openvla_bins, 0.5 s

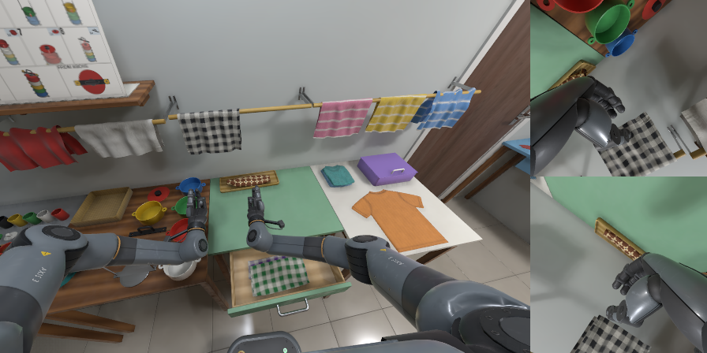R -37 59 784, -11 -97 23, -10 25 96, 30, tips 16 23 124, 26 70 125, 6 70 125, -13 40 67. L -294 66 728, -14 -99 7, 10 -9 -99, 29, tips 17 -24 123, 26 -70 125, 6 -70 125, -13 -40 66. Base. Head -6 45. Camera 1601, 0 -71 -70

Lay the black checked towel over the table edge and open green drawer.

96 113 114 170 151 87 80 128 128 128 128 128 128 128 128 128 128 128 128 127 119 132 131 89 168 79 128 128 128 128 128 128 128 128 128 128 128 128 128 128 128 128 128
